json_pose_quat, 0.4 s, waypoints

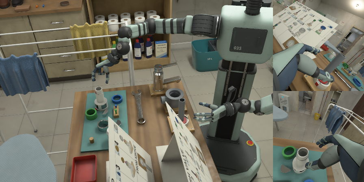R 347 -674 162, 49 -3 -87, -6 -100 0, 60, tips 12 3 105, 20 75 106, 5 76 105, -8 34 55. L 411 -171 123, -12 -99 -9, -99 12 0, 78, tips 13 7 104, 20 -82 107, 5 -86 105, -8 -34 56. Base. Camera 1326 -134 950, -74 -26 -62, -29 95 -6
{"right": {"position": [0.347, -0.674, 0.162], "rotation": [0.009, 0.966, -0.029, 0.255], "gripper": 0.060, "thumb": [0.012, 0.003, 0.105], "index": [0.020, 0.075, 0.106], "middle": [0.005, 0.076, 0.105], "ring": [-0.008, 0.034, 0.055]}, "left": {"position": [0.411, -0.171, 0.123], "rotation": [0.502, 0.490, -0.554, 0.448], "gripper": 0.078, "thumb": [0.013, 0.007, 0.104], "index": [0.020, -0.082, 0.107], "middle": [0.005, -0.086, 0.105], "ring": [-0.008, -0.034, 0.056]}, "base": [0.000, 0.000, 0.000]}

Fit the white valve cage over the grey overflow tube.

{"right": {"position": [0.360, -0.671, 0.145], "rotation": [0.009, 0.966, -0.032, 0.257], "thumb": [0.013, 0.003, 0.105], "index": [0.019, 0.076, 0.106]}, "left": {"position": [0.410, -0.171, 0.123], "gripper": 0.079, "index": [0.020, -0.085, 0.105], "middle": [0.005, -0.085, 0.105]}}
